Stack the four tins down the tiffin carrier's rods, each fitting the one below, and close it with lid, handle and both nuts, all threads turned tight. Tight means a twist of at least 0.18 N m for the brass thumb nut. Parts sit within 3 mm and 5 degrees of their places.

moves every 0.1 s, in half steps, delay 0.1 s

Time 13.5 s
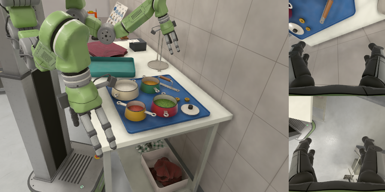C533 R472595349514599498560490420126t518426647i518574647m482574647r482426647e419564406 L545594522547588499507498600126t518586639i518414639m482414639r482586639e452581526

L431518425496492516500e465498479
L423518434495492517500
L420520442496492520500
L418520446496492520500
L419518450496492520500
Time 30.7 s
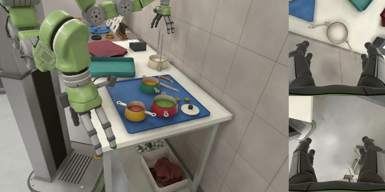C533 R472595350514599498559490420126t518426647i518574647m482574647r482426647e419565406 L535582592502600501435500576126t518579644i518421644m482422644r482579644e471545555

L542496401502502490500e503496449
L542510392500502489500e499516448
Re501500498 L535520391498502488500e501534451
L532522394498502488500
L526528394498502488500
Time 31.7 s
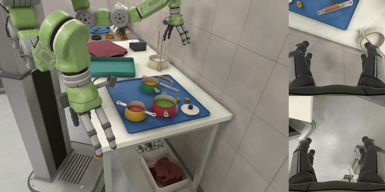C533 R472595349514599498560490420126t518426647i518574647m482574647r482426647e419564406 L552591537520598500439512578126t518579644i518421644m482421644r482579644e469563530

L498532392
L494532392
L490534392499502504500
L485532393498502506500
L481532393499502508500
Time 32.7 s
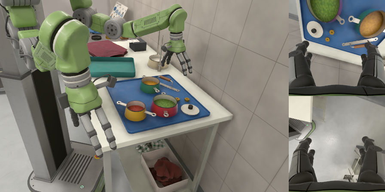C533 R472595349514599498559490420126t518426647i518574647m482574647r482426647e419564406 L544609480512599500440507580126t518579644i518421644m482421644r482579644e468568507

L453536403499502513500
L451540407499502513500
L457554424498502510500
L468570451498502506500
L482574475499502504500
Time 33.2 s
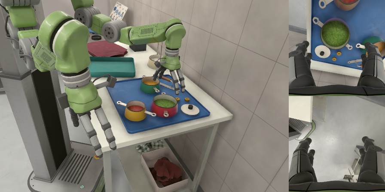C533 R472595349514599498559490420126t518426647i518574647m482574647r482426647e419564406 L533621457501600501441500581126t518579644i518421644m482421644r482579644e467571497

L492562493
L497542501
L499518504
hold
hold
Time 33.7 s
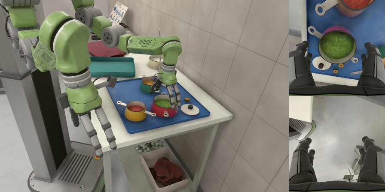C533 R472595349514599498560490420126t518426647i518574647m482574647r482426647e419564406 L532633454500600500442500581126t518579644i518421644m482421644r482579644e467574496

hold
hold
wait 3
L498500506
L500500506
hold
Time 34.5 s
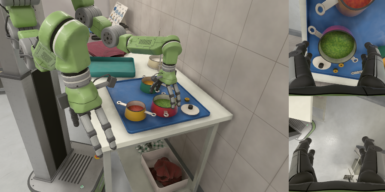C533 R472595349514599498560490420126t518426647i518574647m482574647r482426647e419564406 L532633455500600500442500581126t518579644i518421644m482421644r482579644e467574497

hold
hold
L504508506500498500500t500494503i500504503m500505503r500494503
L509520510500496500500
L507532509i500505503r500495502
L503538508498498499500i500506502m500505502r500493503
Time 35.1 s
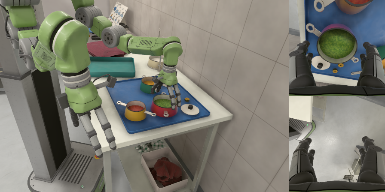C533 R472595349514599498560490420126t518426647i518574647m482574647r482426647e419564406 L533635456500600500440500580126t518575646i518423645m482424646r482576646e468575497

L500538504t500491503i500517505m500517505r500481505
L499530504t500501499i500501500m500501500r500499500
L497518501t500495502i500511503m500510503r500491502
Lt500504498i500494497m500493497r500506497
Li500494498m500493497r500506497
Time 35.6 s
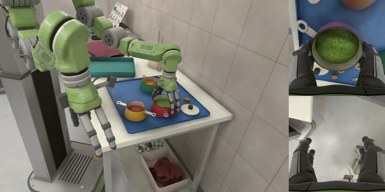C533 R471595349515599498559490420126t518426647i518574647m482574647r482426647e419564406 L534643456500600500440500580122t518570648i518432648m482432649r482569648e468577497

Lt500497500i500502500m500501500r500497500
Lt500482504i500526505m500526505r500474505
Lt500469505i500547504m500546504r500454504
Lt500498500i500502501m500501500r500497501
Lt500486502i500521503m500519503r500478503
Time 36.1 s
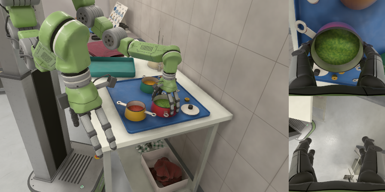C533 R472595349514599498559490420126t518426647i518574647m482574647r482426647e419564406 L534643456500600500440500580120t519569647i518432648m482432648r482568648e468577497

Lt500473503i500540503m500538503r500459502
Lt500466502i500550501m500549501r500450500
hold
Li500550501
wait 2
L499476504
L499450504
L501416503
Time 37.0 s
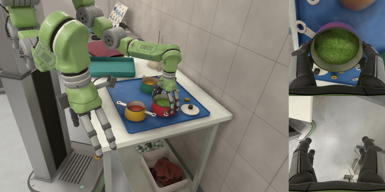C533 R472595349514599498560490420126t518426647i518574647m482574647r482426647e419564406 L534641456500600500440500580118t519567647i518432648m482433648r482566648e468577497

L500394506
L508384518
L516390535
Re503502499 L529406557e526446517
L537420575502498501500
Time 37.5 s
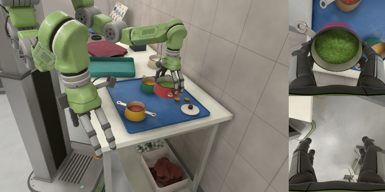C533 R472595349514599498559490420126t518426647i518574647m482574647r482426647e419564406 L536616461501600499440501580117t520566648i518433648m482434648r482566648e469569498

L541434590
L538446597
L535448600
L531448601
L525448603500498500500t498468502i501550501m501548501r501452500
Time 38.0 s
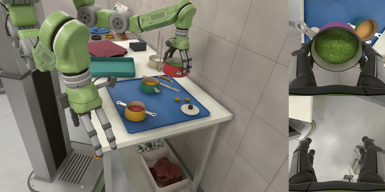C533 R472595349514599498559490420126t518426647i518574647m482574647r482426647e419564406 L547599487500600500439500579117t520566648i518433648m482434648r482566648e476557510

L523450604i501550501m501548501r501452500
L518450604i501550501m501548501r501452500
L514450605i501550501m501548501r501453500
L510450603i501550501m501548501r501453500
L505452605502498501500i502550501m502548501r501453500
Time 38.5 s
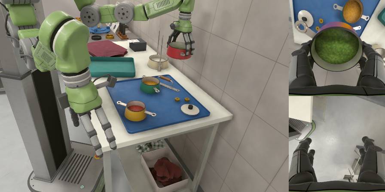C533 R472595349514599498560490420126t518426647i518574647m482574647r482426647e419564406 L552587514500600499438500579117t519566648i518433648m482434648r482566648e479548521

L502454608i502550501m502548501r502453500
L497460609500498500500i502550501m502548501r502453500
L492468611i502550501m502548501r502453500
L487474611i502550501m502548501r502453500
L481484611502498501500i502550501m502548501r502453500
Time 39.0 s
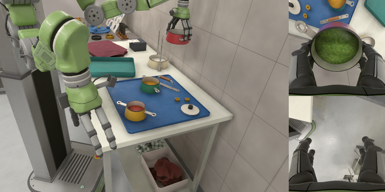C533 R472595349514599498560490420126t518426647i518574647m482574647r482426647e419564406 L552579540500600499438501578117t519566648i518433648m482434648r482566648e479541532

L477490611i502550501m502548501r502453500
L471496609i502550501m502548501r502453500
L467496609501498498500i502550501m502548501r502453500
L461498607i502550501m502548501r502453500
L457500606i502550501m502548501r502453500
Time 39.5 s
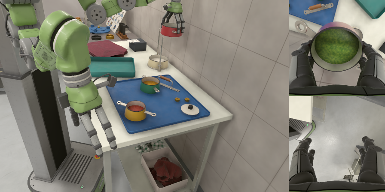C533 R472595350514599498560490420126t518426647i518574647m482574647r482426647e419564406 L545578571500600499436501577117t519566648i518433648m482434648r482566648e475539547

L453500602i502550501m502548501r502453500
L452504597i502550501m502548501r502453500
L458518578502498501500t498468502i502550501m502548501r502453500
L468534554i502550501m502548501r502453500
L481544527i502550500m502548501r502453500e492530510
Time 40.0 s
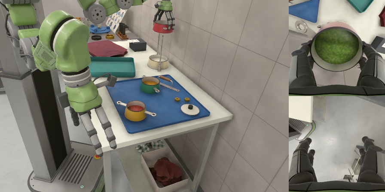C533 R472595350514599498559490420126t518426647i518574647m482574647r482426647e419564406 L534582594500600499436500577117t519566648i518433648m482434648r482566648e470542557

L490542509i502550500m502548501r502453500e495524502
L496526499i503550501m503548501r503453500e499514497
L497506497i503550501m503548501r503453500e501502498
Li503550501m503548501r503453500e503498499
Li503550501m503548501r503453501
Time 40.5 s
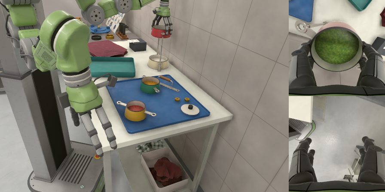C533 R472595350514599498560490420126t518426647i518574647m482574647r482426647e419564406 L533589595500600500436500577117t519566648i518433648m482434648r482566648e469545557

Li503550501m503548501r503453501
Li503550501m503548501r503453500
Li503550501m503548501r503453500
Li503550501m503548501r503453501
Li503550501m503548501r503453501
Li503550501m503548501r503453501
Li503550501m503548501r503453500
L495494496i503550501m503548501r503453500
Li503550501m503548501r503453501
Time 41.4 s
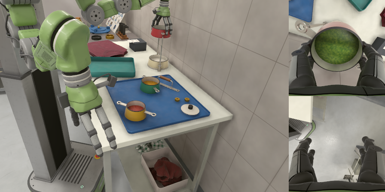C533 R472595350514599498560490420126t518426647i518574647m482574647r482426647e419564406 L533589595500600500436500577117t519566648i518433648m482434648r482566648e469545557

Li503550501m503548501r503453501
Li503550501m503548501r503453501
Li503550501m503548501r503453501
L496502499t497468502i503550500m503548501r503453500
L499516497i503550500m503548501r503453500
L501528498i503550501m503548501r503453501
L501534498i503550501m503548501r503453501
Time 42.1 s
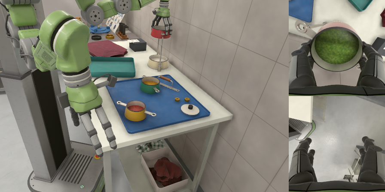C533 R472595350514599498560490420126t518426647i518574647m482574647r482426647e419564406 L533590594500600500436500577117t519566648i518433648m482434648r482566648e469547556

L498540499i503550501m503548501r503453501
L496552499i503550500m503548501r503453500
L496566499i503550500m503548501r503453500
L496584499i503550501m503548501r503453501
L496594499i503550501m504548501r503453501e495548496
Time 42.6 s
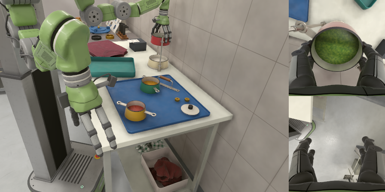C533 R472595350514599498560490420126t518426647i518574647m482574647r482426647e419564406 L534606594500600500436500577117t519566648i518433648m482434648r482566648e468558556

L498592499i503550501m504548501r503453501e495540496
L499578497i504550500m504548501r503453500
L496554499i504550500m504548501r504453500
L496536499i504550501m504548501r504453501
L496530499i504550501m504548501r504454501
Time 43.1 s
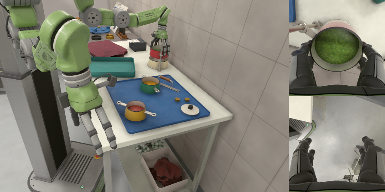C533 R472595350514599498560490420126t518426647i518574647m482574647r482426647e419565406 L534626594500600500436500577117t519566648i518433648m482434648r482566648e467567555

L498522499i504550501m504548501r504454501
L498510499i504550501m504548501r504454501
Li504550501m504548501r504454501
Li504550501m504548501r504454501
Li504550501m504548501r504454501
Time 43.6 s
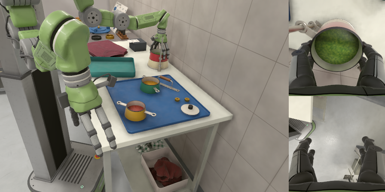C533 R472595350514599498559490420126t518426647i518574647m482574647r482426647e419565406 L534631594500600500436500577118t519567647i518432648m482433648r482566648e467568555

Li504550501m504548501r504454501
Li504550501m504548501r504454501
Li504550501m504548501r504454501
Li504550500m504548501r504454500
L496500499t498480503i502531504m502529504r502472503
Lt500497501i500505501m500505501r500495501
Lt500501500i500499500m500499500r500501500
Lt500501500i500499500m500499500r500501500
Lt500501500i500499501m500499501r500501501
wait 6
L499500502i500502500m500502500r500498500
L499502502
hold
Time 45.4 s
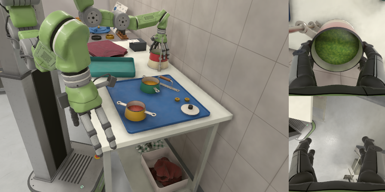C533 R472595349514599498559490420126t518426647i518574647m482574647r482426647e419565406 L534631594500600500436500577123t519569647i518430648m482431648r482569648e467568555

hold
L498476499t500501500i500499500m500499500r500500501
L498450499t499507499i500494498m500494498r500505499
L500420500i500493497m500492497r500507498
L497400501t500498500i500501499m500500499r500500499
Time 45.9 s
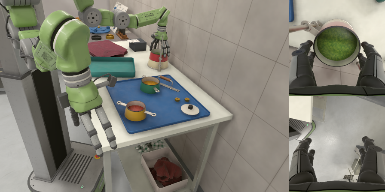C533 R472595350514599498560490420126t518426647i518574647m482574647r482426647e419565406 L534622594500600500436500577126t518575646i518426646m482426647r482572647e467565555

L497386501t500493501i500506502m500506502r500495501
L496384499t500484504i500522506m500522506r500479505
L498382499t500499500i500502501m500502501r500499500
L499382497t500492502i500514503m500513503r500488503
L502388484500500500500t500506498i500492497m500492497r500509497
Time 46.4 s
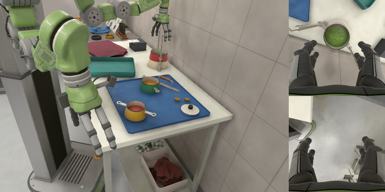C533 R472595350514599498559490420126t518426647i518574647m482574647r482426647e419565406 L534593594501600500436500577112t518565649i518437650m482437650r482563649e469549556

L503402465501498496500t500498500i500503500m500503500r500496500
L508440432501492492500t500506498i500491497m500491497r500509497e488474465
L508480404502488490500i500494498
L508506389501488487500
L506518390502488486500
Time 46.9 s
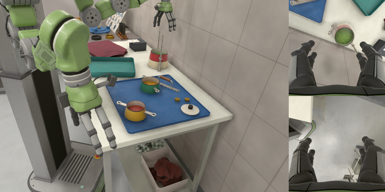C533 R472595350514599498559490420126t518426647i518574647m482574647r482426647e419565406 L536580579507600502431503573120t518569647i518433648m482432648r482568647e467544550

L503528396500488485500m500499499
L500536399497488486500
L497544402494488487500
L493548405494488487500
L487550409495490491500
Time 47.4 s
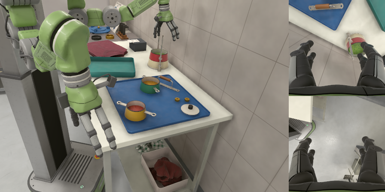C533 R472595349514599498559490420126t518426647i518574647m482574647r482426647e419565406 L537589552520598503425513564122t518570647i518431647m482431647r482570647e459560536

L482550411495490496500
L477548413496490500500
L472548413496490505500
L465548417496490511500e479518477
L459548421496490516500e482510480
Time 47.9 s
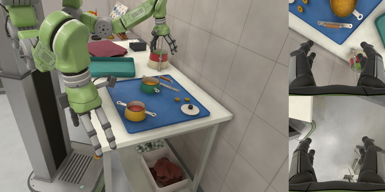C533 R472595349514599498559490420126t518426647i518574647m482574647r482426647e419565406 L531603526519598502418514556122t518570647i518431647m482431647r482570647e449573526

L455546426495490517500e486510481
L453548429495490517500e487512484
L453552436495490517500e484514485
L454560443496490516500e484518487
L465572458497494512500
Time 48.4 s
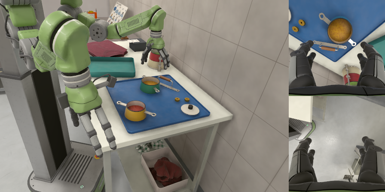C533 R472595349514599498559490420126t518426647i518574647m482574647r482426647e419565406 L520615509505600501412504548122t518570647i518431647m482431647r482570647e446576523

L477578476499496508500
L489570491
L496554499
L497530501
L499510502
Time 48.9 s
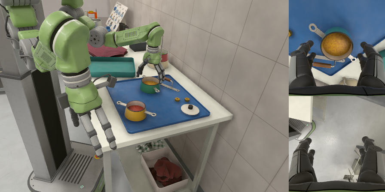C533 R472595349514599498560490420126t518426647i518574647m482574647r482426647e419565406 L516632504500600500411500546122t518570647i518431647m482431647r482570647e442585522

hold
hold
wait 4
L499498504
hold
hold
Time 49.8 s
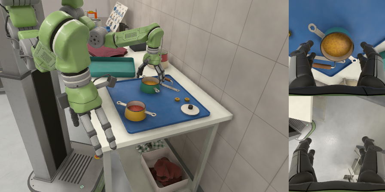C533 R472595349514599498560490420126t518426647i518574647m482574647r482426647e419565406 L516632505500600500411500546122t518570647i518431647m482431647r482570647e442585522

hold
L501512507500498500500t500495500i500504500m500505500r500496500
L504524512500496500500
L503534510r500496500
L500538504i500503501m500504501r500497501
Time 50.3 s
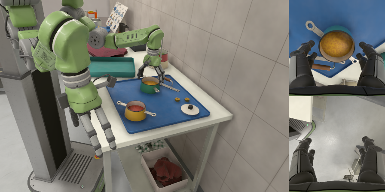C533 R472595349514599498559490420126t518426647i518574647m482574647r482426647e419565406 L517637506500600500410500544113t518565647i518435647m482436647r482565647e443586522

L499536502t500490502i500517503m500517503r500483503
L499530504t500499500i500500499m500501500r500500499
L497518501t500493501i500512501m500513501r500488501
Lt500487501i500519501m500520501r500479501
Lt500476501i500537500m500537499r500463500
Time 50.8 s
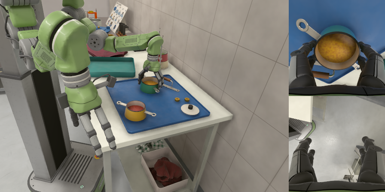C533 R471595349515599498559490420126t518426647i518574647m482574647r482426647e419565406 L517643506500600500410500544103t518561648i518441648m482442648r482560648e442589522

Lt500471500i500544497m500545496r500455497
Lt500471500i500544497m500545496r500455497
Lt500471500r500455497
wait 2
L497482503
L497454503
L503418503
L505396504
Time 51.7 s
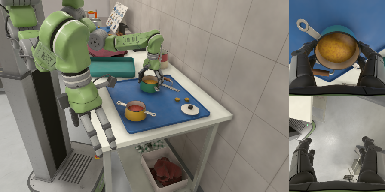C533 R472595349514599498560490420126t518426647i518574647m482574647r482426647e419565406 L517637506500600500410500544101t519560648i518442648m482443648r482559648e443586522

L516388513500502500500
L530394523500504500500
L547404534500506500500
L557414545500508500500
L561422553500510500500
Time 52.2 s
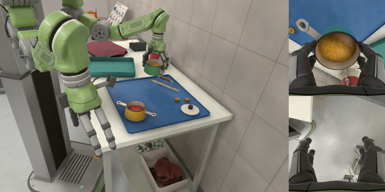C533 R472595349515599498559490420126t518426647i518574647m482574647r482426647e419565406 L525611512500600500412500547101t519560648i518442648m482443648r482559648e454571523

L559426556500510500500
L558426560500508500500
L554424563501508498500
L553424567501510498500
L549430571501510498500
